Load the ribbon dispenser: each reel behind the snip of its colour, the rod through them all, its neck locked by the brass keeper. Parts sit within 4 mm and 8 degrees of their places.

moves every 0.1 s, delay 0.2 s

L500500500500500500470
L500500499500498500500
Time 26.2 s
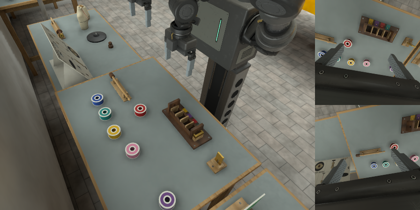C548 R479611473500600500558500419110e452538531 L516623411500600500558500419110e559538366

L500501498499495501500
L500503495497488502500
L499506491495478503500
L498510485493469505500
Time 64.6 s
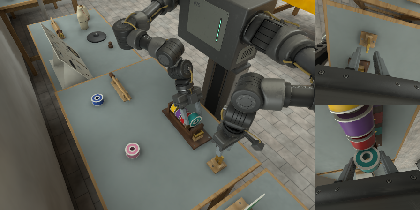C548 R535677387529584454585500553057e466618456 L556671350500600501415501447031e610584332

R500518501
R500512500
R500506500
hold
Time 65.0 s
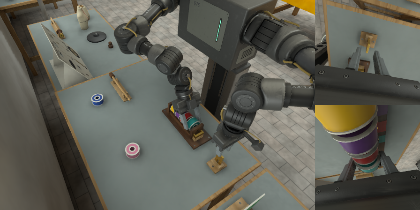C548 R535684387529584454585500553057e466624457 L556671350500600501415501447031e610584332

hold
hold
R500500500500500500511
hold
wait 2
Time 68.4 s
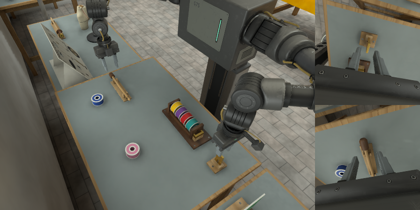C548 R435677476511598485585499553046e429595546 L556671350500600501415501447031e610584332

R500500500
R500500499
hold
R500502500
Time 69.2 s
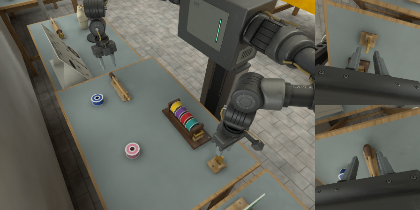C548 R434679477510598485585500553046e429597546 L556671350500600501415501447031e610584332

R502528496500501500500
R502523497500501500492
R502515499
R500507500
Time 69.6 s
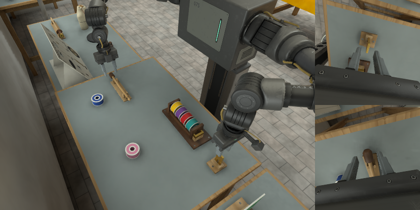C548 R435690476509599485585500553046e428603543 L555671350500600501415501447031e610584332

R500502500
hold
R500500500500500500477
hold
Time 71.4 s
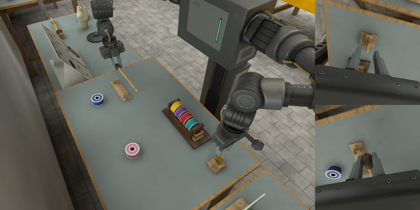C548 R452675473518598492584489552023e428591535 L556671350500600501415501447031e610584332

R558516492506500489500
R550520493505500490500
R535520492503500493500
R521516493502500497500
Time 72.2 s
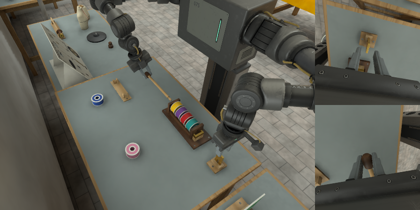C548 R485685468537593504580466550023e429603515 L556671350500600501415501447031e610584332

hold
hold
R501500500499500499500
R502500499
R503500497
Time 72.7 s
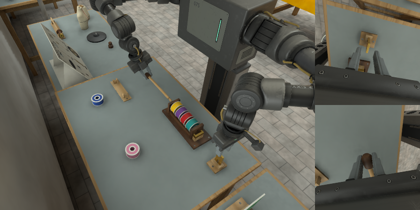C548 R485685467537593503580466550023e429603515 L556671350500600501415501447031e610584332

R504500494
R505500492
R505500491
R506500490
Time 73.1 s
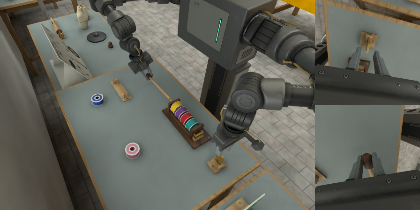C548 R487685465538593503580466550023e429604513 L556671350500600501415501447031e610584332

R510499485e504496481
R513499478e505498474
R517500471e508500466
R521500465e511503460
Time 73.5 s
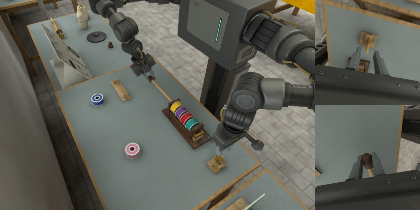C548 R491685459538593503580466550023e431603505 L555671350500600501415501447031e610584332

R522499463
R523500463
R522500463
R520500466
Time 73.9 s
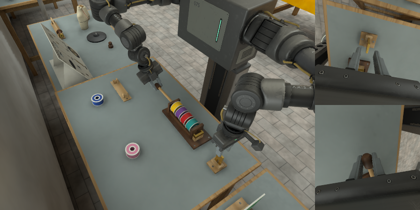C548 R501685443538593503579466550022e438604488 L556671350500600501415501447031e610584332

R517500472
R513500479
R509499485
R506499490
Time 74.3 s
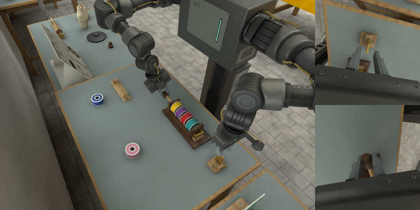C548 R508685431538593503580466550022e445605476 L556671350500600501415501447031e610584332

R505500491
R505500491
R506500491
R506500491
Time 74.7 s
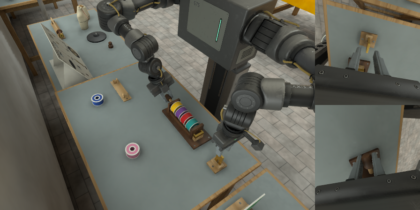C548 R511685427538593503580466550022e448606472 L556671350500600501415501447031e610584332

R505500491
R505499491
R504499493
R502500496e503496496
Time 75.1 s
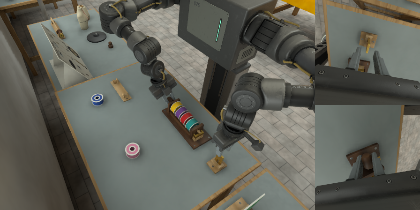C548 R514685423538593503580466550022e451606468 L556671350500600501415501447031e610584332

R501500498
hold
hold
hold
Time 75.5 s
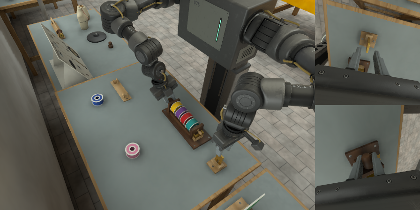C548 R514685422538593503580466550022e452605467 L555671350500600501415501447031e610584332

R500500499
hold
hold
hold
R500500499500500500516
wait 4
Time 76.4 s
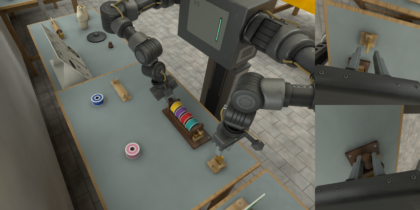C548 R514685422538593503580466550029e452605467 L556671350500600501415501447031e610584332

R500500501
R499498501
R498494500 L500502500
R495487500 L499506500499499500500
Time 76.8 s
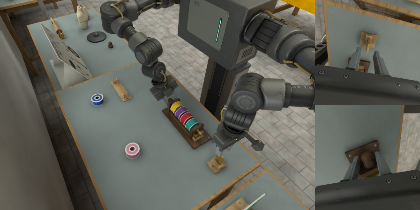C548 R514685422538593503580466550038e452605467 L556671350500600501415501447031e610584332

R492478501 L499513499
R489469506 L499517500
R486462515 L500519500
R485458522 L500516500499500501492
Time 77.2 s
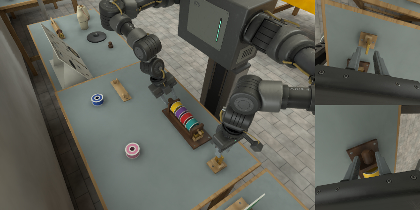C548 R511678422538593503580466550038e449598470 L555675349500600500416500447031e609586331

R484455525 L500510501
R486460523e488471526 L500505501
R491473516e493479518
R496486509e498488509
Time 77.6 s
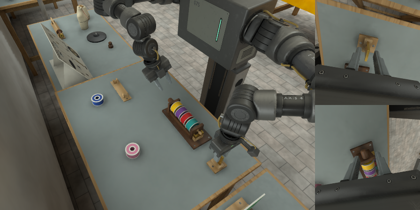C548 R505660431538593502580466550038e443586481 L555681350500600500415499447031e608589331

hold
hold
hold
L500500501500500500478
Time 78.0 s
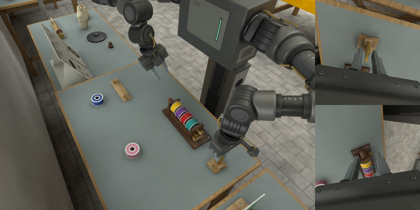C548 R503655434538593503580466550038e442583483 L555681350500600499415499447023e608589331

hold
L500500500
hold
hold
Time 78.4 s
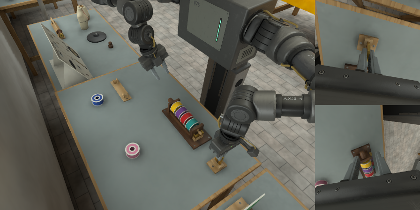C548 R503655434538593503580466550038e442583483 L555681350500600500415499447005e608589331

hold
L500496500
L500490500
L500482501500502500500
L499477502500504500500
L498481505500512499500
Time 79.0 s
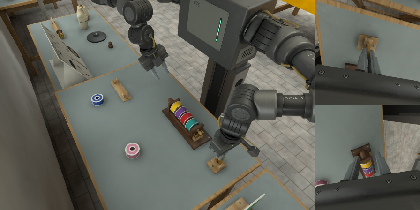C548 R503655434538593503580466550038e442583483 L555678349500600500415499447005e609587331

L495487509500521499500e492488501
L492490515500529500500e486486502
L489490522500535500500e481487501
L486488530500538500500e472487502
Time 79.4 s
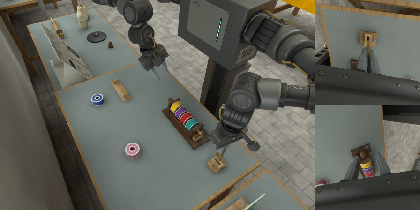C548 R503655434538593503580466550038e442583483 L554671352500600499406500467005e606582332

L483486535500538499500e465484503
L482485536501537499500e462482507
L482485535501537500500e463482510
L484486532500538500500e465484510
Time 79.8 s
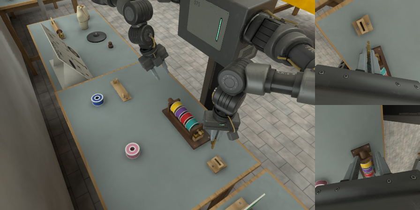C548 R503655434538593503580466550038e442583483 L547666365500600499403500522005e592575333

L487488527500537500500e470486510
L491492520501533500500e480490508
L494496514501527500500e486490508
L497504508500518500500e488493506
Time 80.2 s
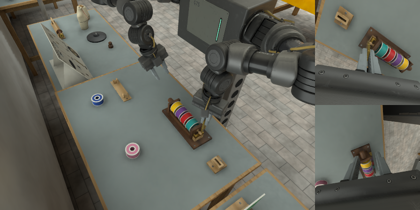C548 R503655434538593503580466550038e442583483 L541660377500600499429501570005e579569337

L499510503500509500500e491499503
L500511501
L500508500
L500504500
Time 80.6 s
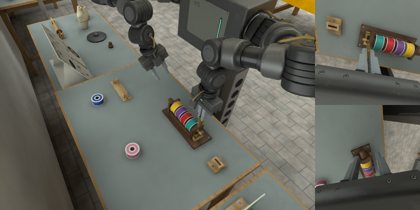C548 R503655434538593503580466550038e442583483 L539663380500600500447501585005e575568339

hold
hold
L500499500
hold
L500500499
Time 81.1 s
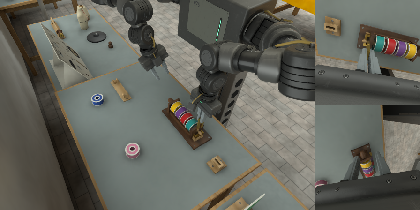C548 R503655434538593503580466550038e442583483 L539664380500600500447500585005e574569338

L500501499500501501500
L500504499
L500508500500500500500
L499512501
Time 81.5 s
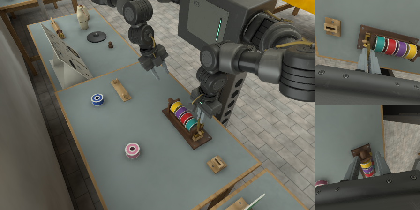C548 R503655434538593503580466550038e442583483 L539665380500600500447500585005e575570338

L499514501
L499515501
L500515501
L500513501
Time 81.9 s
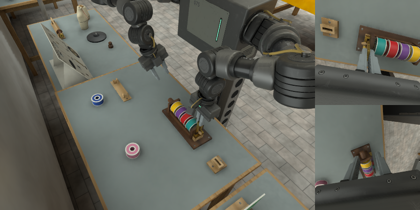C548 R503655434538593503580466550038e442583483 L539671380500600500447500585005e572575337

L500511500
L500507500
L500504501
hold
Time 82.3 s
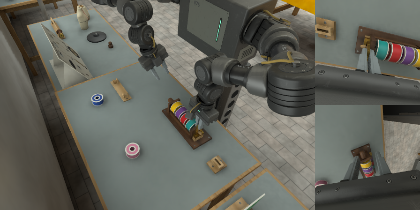C548 R503655434538593503580466550038e442583483 L539676380500600500447500585005e570579336

hold
L500500500
hold
hold
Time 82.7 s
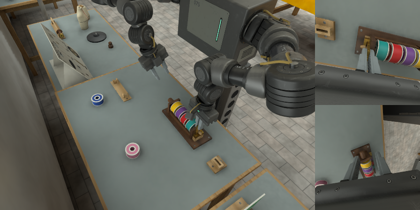C548 R503655434538593503580466550038e442583483 L539676380500600500447500585005e570579336

hold
L500500500500500500515
hold
hold
hold
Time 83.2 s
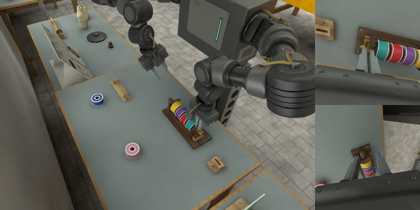C548 R503655434538593503580466550038e442583483 L539676380500600500447500585016e570579336

L500498500
L500494500
L501487500
L502477499
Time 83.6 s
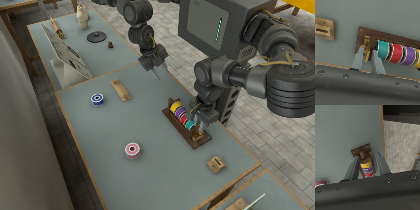C548 R503655434538593503580466550038e442583483 L539676380500600500447500585020e571579336

L504468494
L509461486
L513457479e546473500
L516456475e550469505
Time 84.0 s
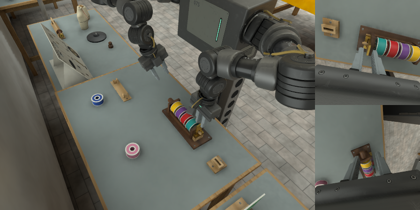C548 R503655434538593503579466550038e442583483 L540665378500600500447500585020e580570337

L514460477e544474507
L509473485e528486505
L504487493e513494502
L501496497
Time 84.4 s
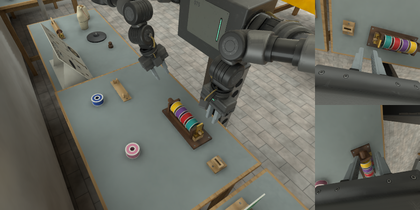C548 R503655434538593503580466550038e442583483 L546647369499600500447499585020e598560339

hold
hold
hold
hold
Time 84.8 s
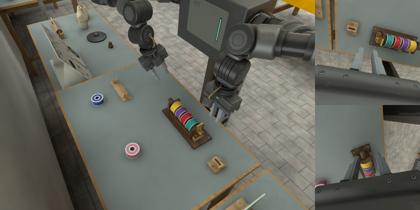C548 R503655434538593503580466550038e442583483 L547645368500600500447500585020e599559339

hold
hold
hold
hold
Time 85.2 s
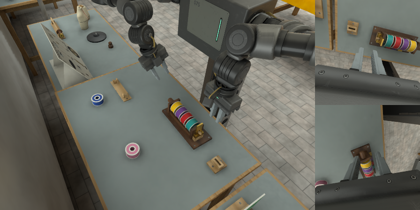C548 R503655434538593503580466550038e442583483 L547645368500600500447500585020e599559339

hold
hold
hold
hold
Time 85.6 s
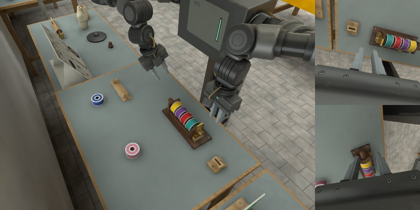C548 R503655434538593503580466550038e442583483 L547645368500600500447500585020e599559339

hold
hold
hold
hold
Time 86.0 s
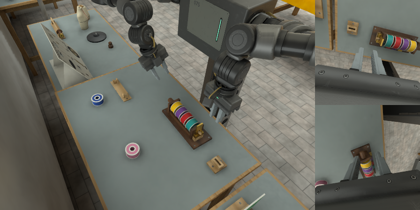C548 R503655434538593503580466550038e442583483 L547645368500600500447500585020e599559339

done
